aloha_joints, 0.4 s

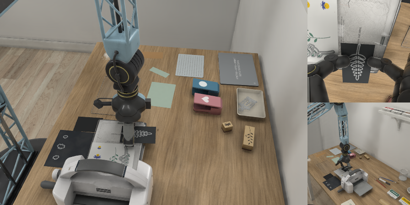R joints 5 58 0 120 5 3 -107, 562 -47 819, -1 0 -100, -12 99 0, 35, tips 0 -30 158, 30 118 163, 0 28 160, -30 125 157. Torso joints 690. Camera 735 -637 1557, -12 70 -70, 99 15 -1
[0.094, 1.020, -0.002, 2.087, 0.084, 0.045, -1.869, 0.23, 0.000, -0.030, 0.158, 0.030, 0.118, 0.163, 0.000, 0.028, 0.160, -0.030, 0.125, 0.157, 0.690]

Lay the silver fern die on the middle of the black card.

[0.088, 1.019, 0.000, 2.104, 0.097, 0.028, -1.851, 0.23, 0.000, -0.030, 0.158, 0.030, 0.124, 0.157, 0.000, 0.029, 0.160, -0.030, 0.125, 0.157, 0.690]
